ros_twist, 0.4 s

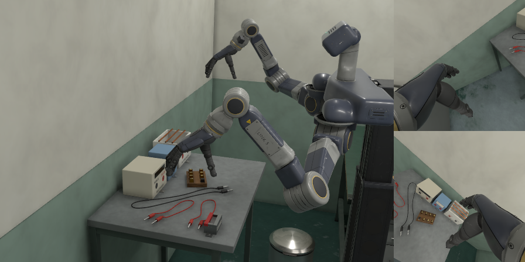R 504 -316 493, 0 0 -100, 100 0 0, 96, tips 15 -12 123, 21 106 124, 4 106 125, -13 107 122, -28 104 102. L 483 467 383, 0 0 -100, -100 0 0, 96, tips 15 12 123, 21 -106 124, 4 -106 125, -13 -107 122, -28 -104 102. Base. Camera 289 1540 874, 16 -93 -32, -98 -17 2

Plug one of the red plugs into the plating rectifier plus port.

right_twist: {linear: {x: -0.001, y: -0.003, z: 0.000}, angular: {x: 0.00, y: 0.00, z: 0.00}}
right_gripper: {position: 0.096}
right_thumb: {thumb_x: 0.000, thumb_y: 0.000, thumb_z: 0.000}
right_index: {index_x: 0.000, index_y: 0.000, index_z: 0.000}
right_middle: {middle_x: 0.000, middle_y: 0.000, middle_z: 0.000}
right_ring: {ring_x: 0.000, ring_y: 0.000, ring_z: 0.000}
right_little: {little_x: 0.000, little_y: 0.000, little_z: 0.000}
left_twist: {linear: {x: 0.000, y: -0.002, z: 0.001}, angular: {x: 0.00, y: 0.00, z: 0.00}}
left_gripper: {position: 0.096}
left_thumb: {thumb_x: 0.000, thumb_y: 0.000, thumb_z: 0.000}
left_index: {index_x: 0.000, index_y: 0.000, index_z: 0.000}
left_middle: {middle_x: 0.000, middle_y: 0.000, middle_z: 0.000}
left_ring: {ring_x: 0.000, ring_y: 0.000, ring_z: 0.000}
left_little: {little_x: 0.000, little_y: 0.000, little_z: 0.000}
cmd_vel: {linear: {x: 0.201, y: -0.166}, angular: {z: 0.102}}
